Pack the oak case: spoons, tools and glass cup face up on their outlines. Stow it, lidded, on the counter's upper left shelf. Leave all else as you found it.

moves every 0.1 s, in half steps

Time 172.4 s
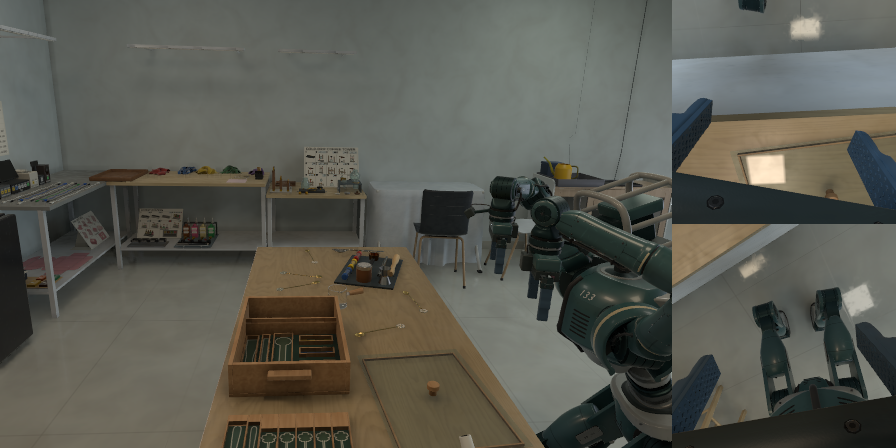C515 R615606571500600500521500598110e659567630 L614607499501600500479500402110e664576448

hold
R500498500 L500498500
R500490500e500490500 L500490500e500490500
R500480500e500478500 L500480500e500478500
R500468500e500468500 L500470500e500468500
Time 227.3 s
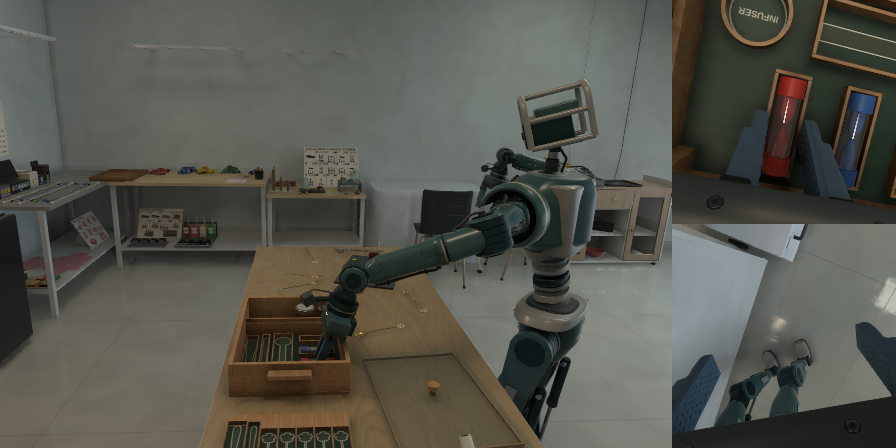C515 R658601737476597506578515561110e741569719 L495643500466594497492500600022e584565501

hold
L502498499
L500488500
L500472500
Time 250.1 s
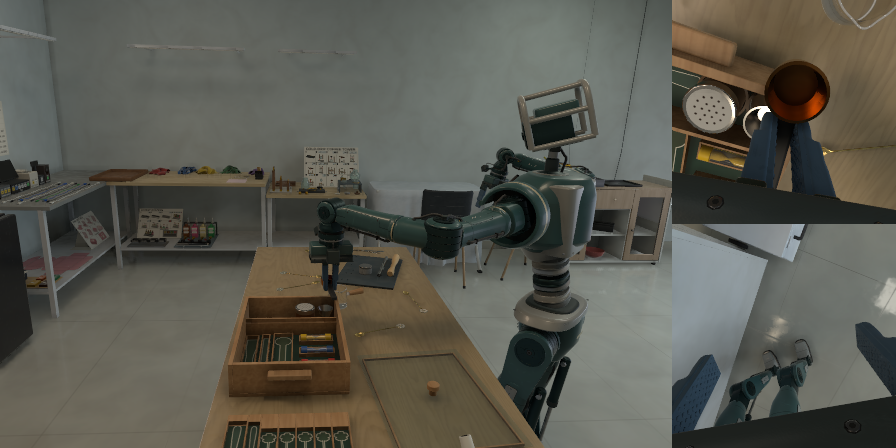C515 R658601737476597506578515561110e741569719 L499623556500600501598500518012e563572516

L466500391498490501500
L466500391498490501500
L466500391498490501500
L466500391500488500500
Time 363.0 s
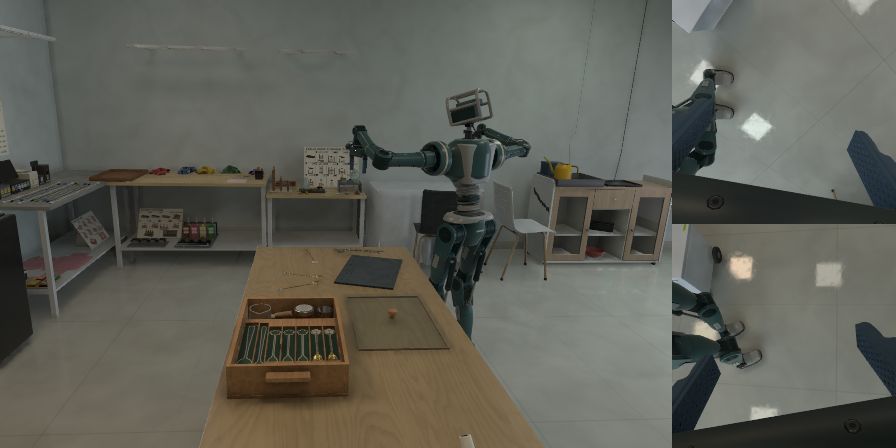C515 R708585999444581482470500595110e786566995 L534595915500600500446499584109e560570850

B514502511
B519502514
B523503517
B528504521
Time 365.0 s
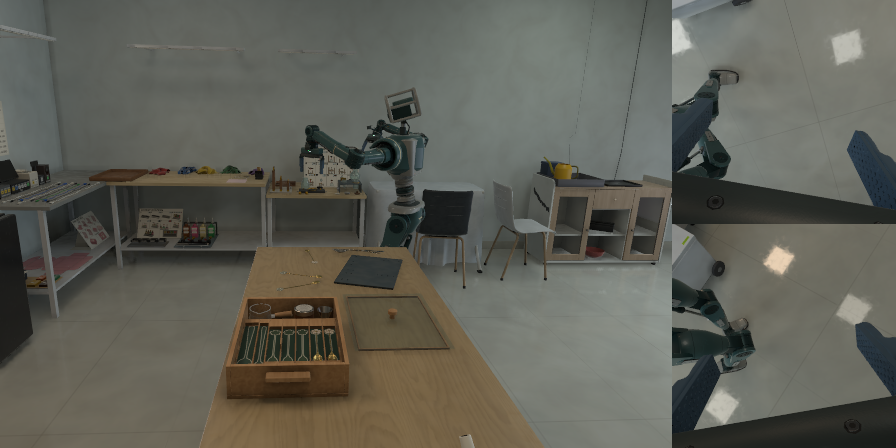C515 R553585999462581455424500565110e642566999 L469595892499600500410499544109e525570851

B575512559
B577513560
B577513561
B576513560
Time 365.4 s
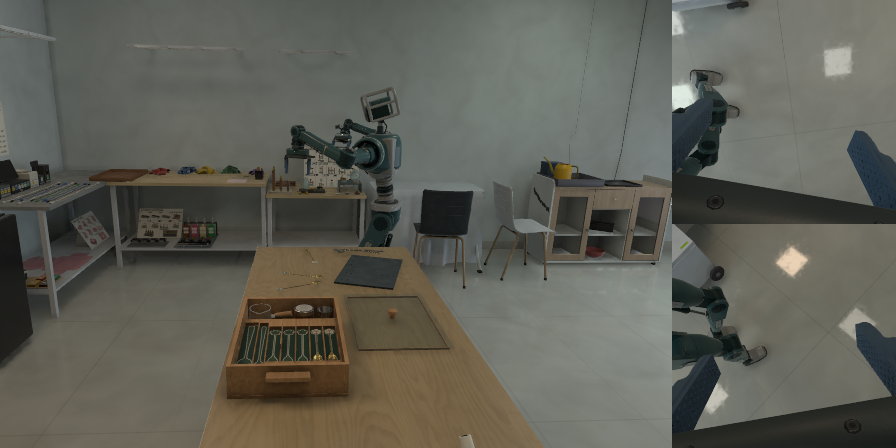C515 R501585999470581449414500551110e587566999 L451595878499600500404499528109e514570847

B576513560
B576513560
B576513560
B574512558
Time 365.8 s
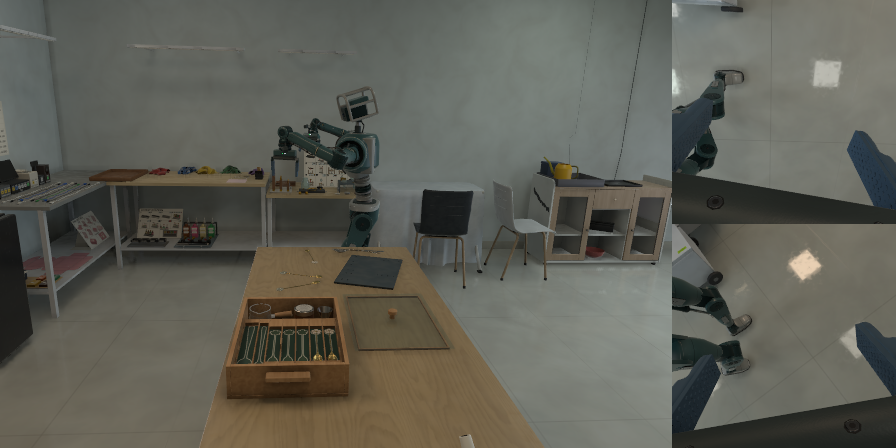C515 R449585999480581445406500535110e531566999 L437595861499600500401499510109e504570841

B572512557
B570511555
B569511554
B568511553
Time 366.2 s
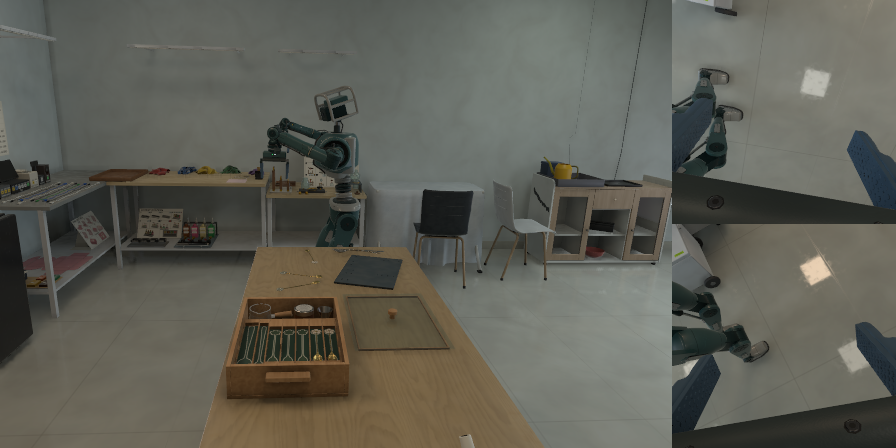C515 R404585999489581442402500519110e478566999 L427595843499600500400499494109e496570835

B565511551
B562510548
B559509546
B555508544
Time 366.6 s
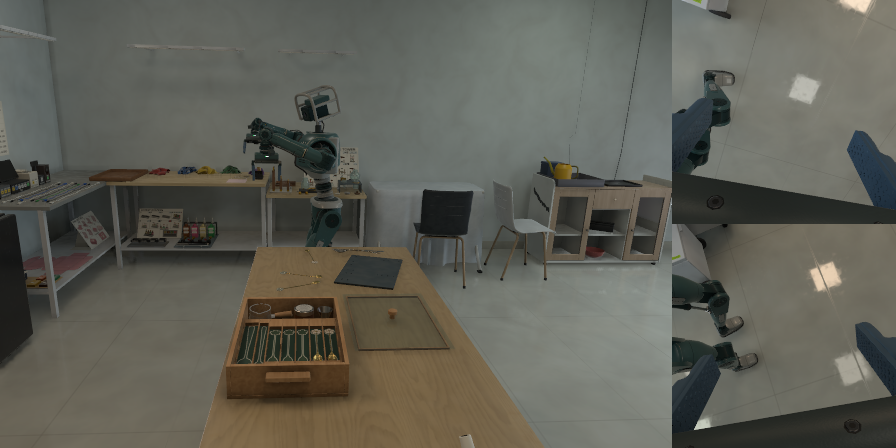C515 R367585999497581441400500505110e433566999 L420595826499600500402499479109e489570827

B552508541
B549507539
B545506535
B541506532
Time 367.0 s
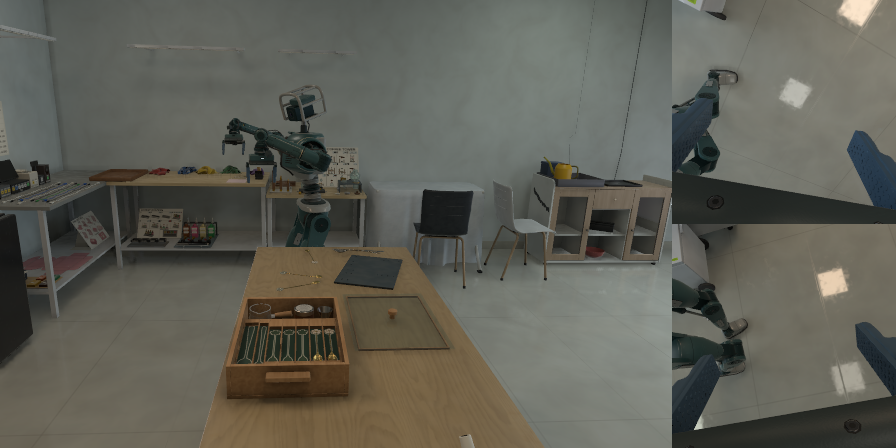C515 R340585999504581442400500493110e400566999 L416595812500600500405500468109e485570822

B537505529
B532505526
B528504522
B524503519
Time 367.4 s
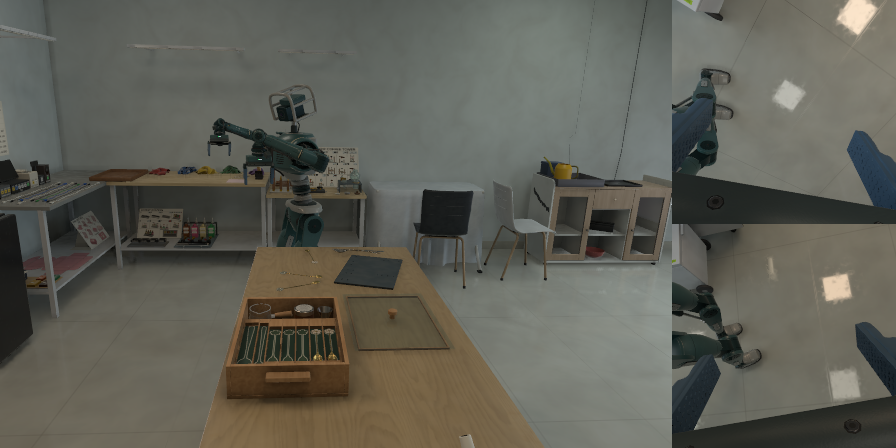C515 R324585993509581442401500486110e378566999 L415595802500600500408500461109e483570817

B520502515
B515502512
B510501508
B505500504
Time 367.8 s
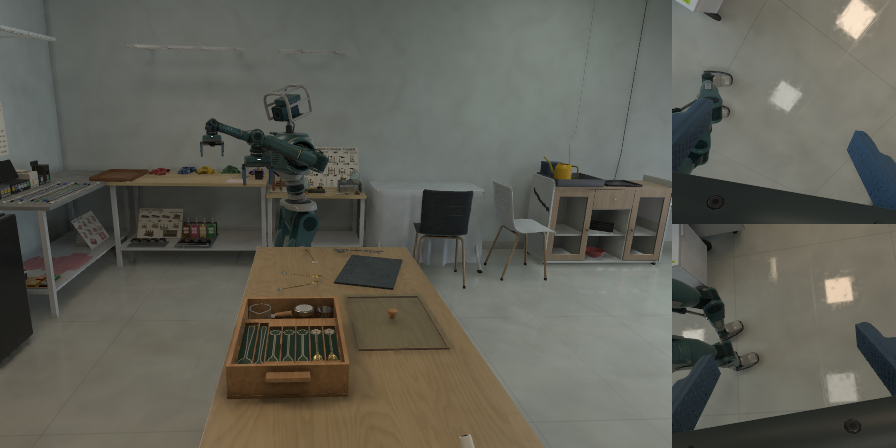C515 R316585985511581442402500482110e368566999 L415595797500600500409500458109e482570815

B503500502
B506499505
B513498511
B520498518
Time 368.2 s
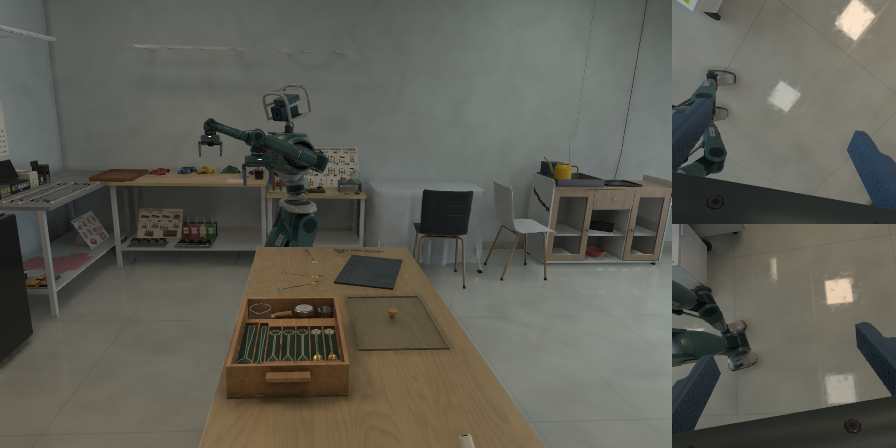C515 R314585983511581442402500481110e363566999 L415595796499600500410499456109e482570815

B527497524
B534496530
B540495535
B546495540
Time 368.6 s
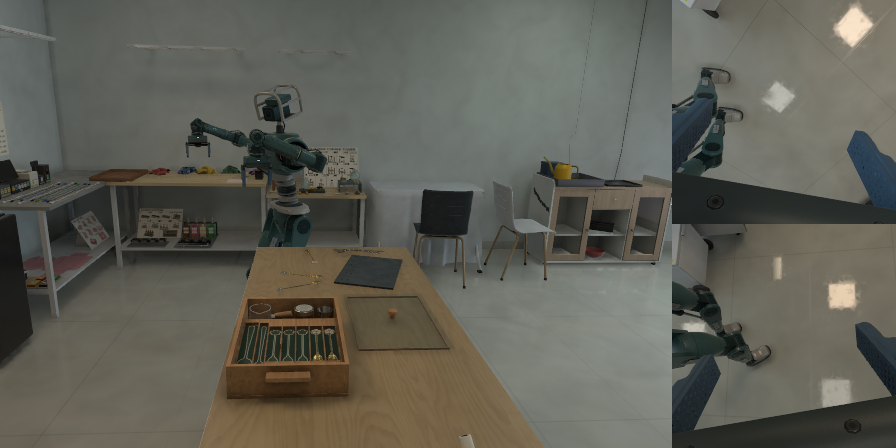C515 R298585967516581444404500472110e342566999 L415595790499600500414499449109e480570814

B551495545
B556495549
B560494554
B563494557
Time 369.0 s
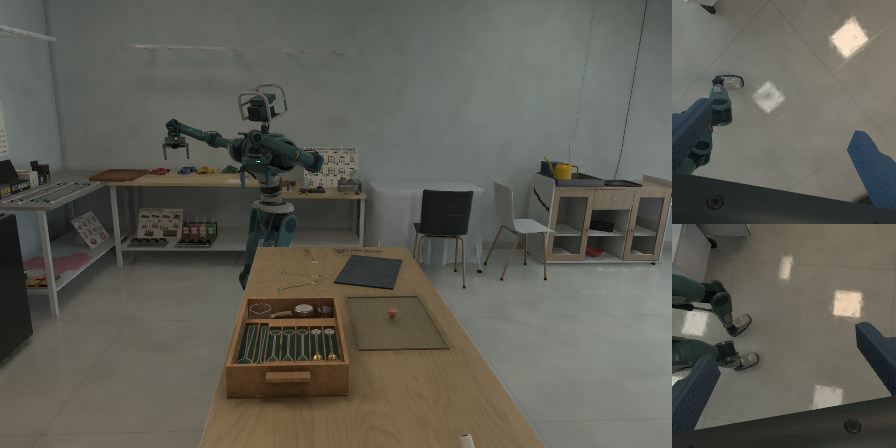C515 R275585938524581447409500459110e307566999 L415595779500600500422499437109e476570812

B568494560
B571494562
B573494565
B574494566
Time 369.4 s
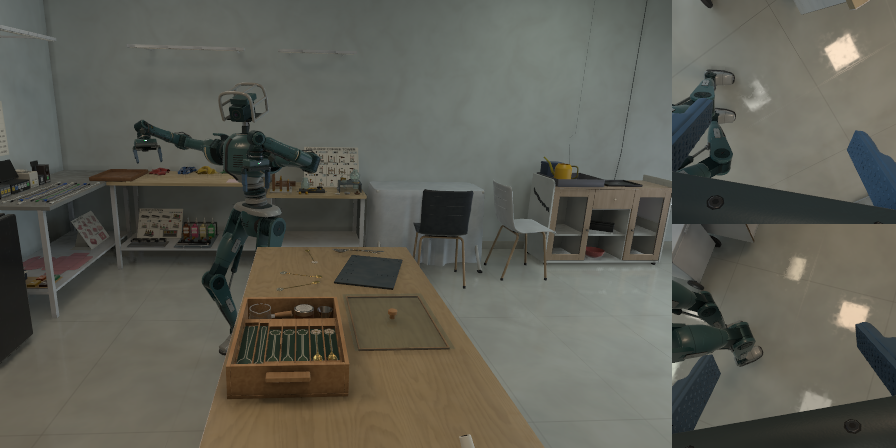C515 R251585896534581452418500443110e268566983 L418595765500600499435499424109e473570809

B574494566
B575493566
B574493565
B573494565
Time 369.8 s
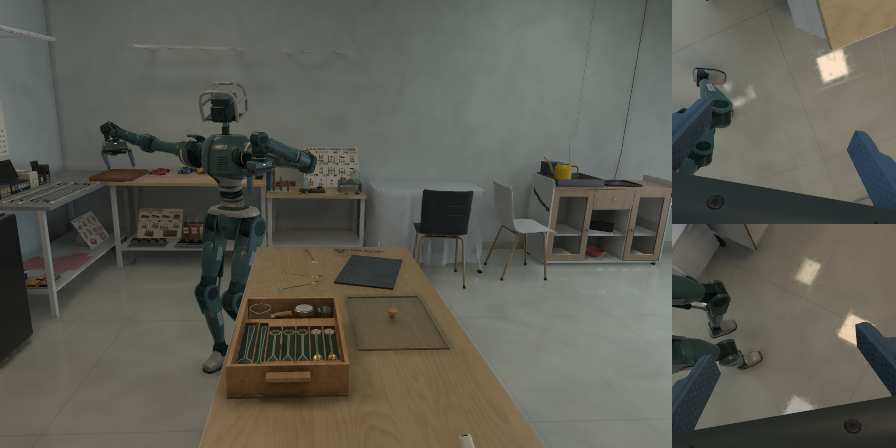C515 R235585848542581459430500428110e235566937 L424595752500600499451499413109e469570805

B571494564
B568494561
B567494559
B562494555
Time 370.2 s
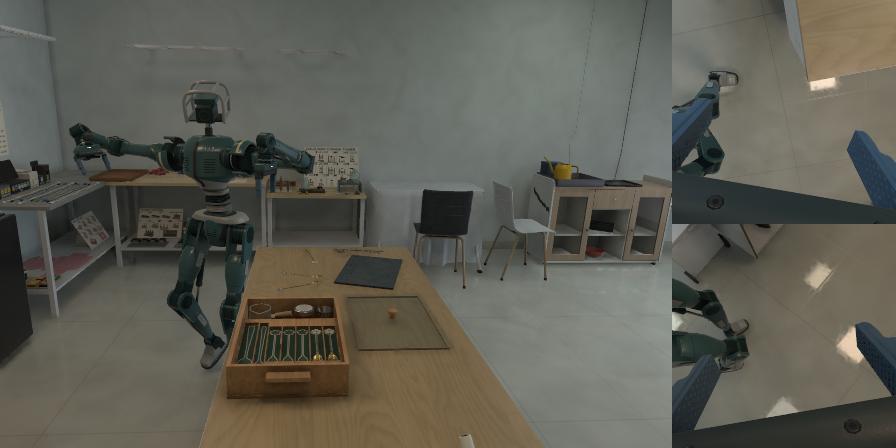C515 R229585800549581468444500417110e213566888 L432595740500600499467499405109e467570801

B558494551
B553495547
B548495543
B542495538
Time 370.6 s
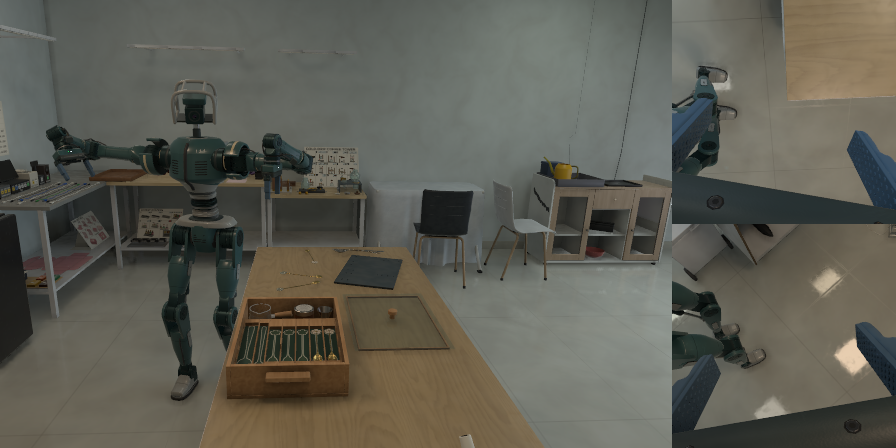C515 R230585763553581475457500410110e202566848 L440595732500600499481499402109e466570797

B536496532
B530497526
B523497521
B516498515
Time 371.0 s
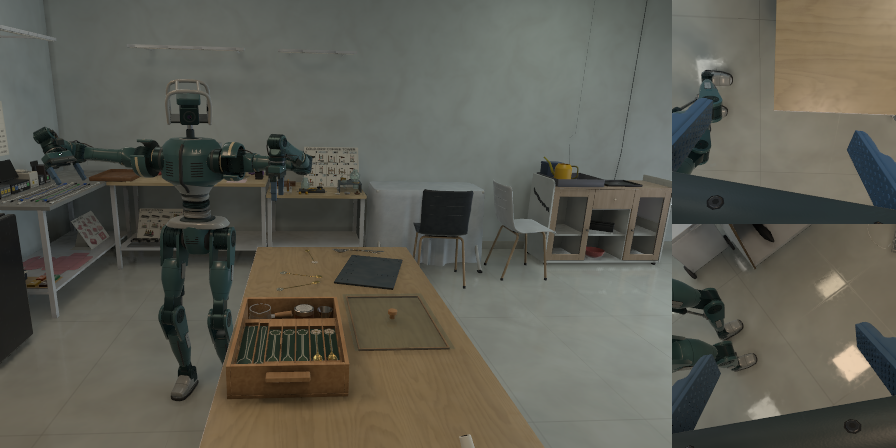C515 R234585742555581479464500407110e198566824 L445595728500600500489500401109e465570795

B509499508
hold
hold
R500504493502494503460 L487502502497500502500
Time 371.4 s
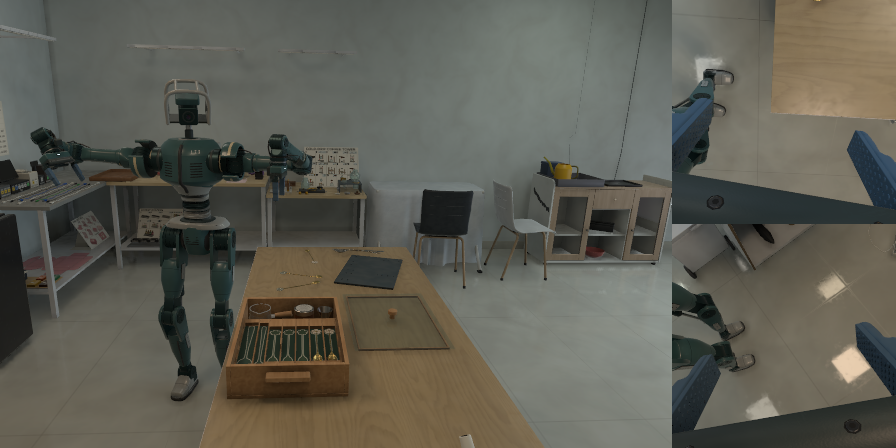C515 R234585739555581480465500406110e198566820 L446595728500600500490500400109e465570795

R498512479504488509460 L468508499493500504500
R495522460507476517460 L440518497488500508500
R491530443507466524460 L417524498483500511500
R489538426508456533463 L405524498480500513500
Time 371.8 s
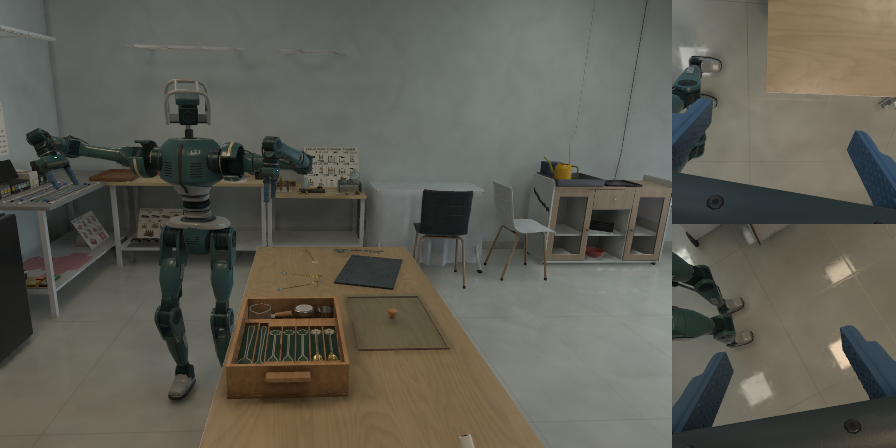C515 R233589731548587492481501402083e200557808 L435598728495599491491491401109e466569797

R487544412504450538500 L407524497480500513500
R487546405500446540500 L427518498483500511500
R485544402496446541500e565468385 L454512499490500507500
R482542401490446543500e566478401 L478504500495500503500
